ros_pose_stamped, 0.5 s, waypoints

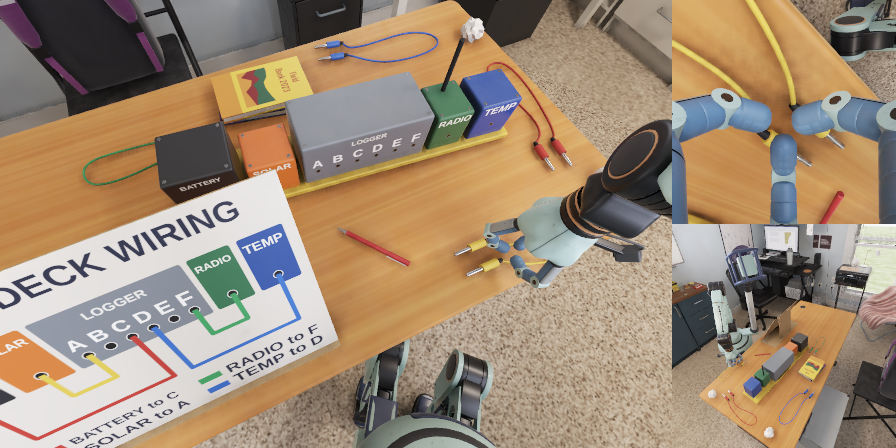R 321 5 27, 0 9 -100, -82 57 5, 15, tips 0 -18 131, 13 7 131, -13 7 131. Base. Head 17 66. Camera 79 227 524, 38 12 -92, 30 -96 0
pose: {position: {x: 0.3211, y: 0.0052, z: 0.0272}, orientation: {x: -0.463, y: 0.885, z: 0.040, w: 0.019}}
gripper: {position: 0.0154}
thumb: {thumb_x: 0.0000, thumb_y: -0.0178, thumb_z: 0.1312}
index: {index_x: 0.0127, index_y: 0.0072, index_z: 0.1307}
middle: {middle_x: -0.0128, middle_y: 0.0071, middle_z: 0.1307}
base: {forward: 0.0000, left: 0.0000, turn_left: 0.000}
head: {pan: 0.300, tilt: 1.157}

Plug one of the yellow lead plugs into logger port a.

pose: {position: {x: 0.3212, y: 0.0048, z: 0.0004}, orientation: {x: -0.462, y: 0.886, z: 0.038, w: 0.021}}
gripper: {position: 0.0202}
thumb: {thumb_x: 0.0000, thumb_y: -0.0175, thumb_z: 0.1326}
index: {index_x: 0.0156, index_y: 0.0092, index_z: 0.1326}
middle: {middle_x: -0.0155, middle_y: 0.0093, middle_z: 0.1326}
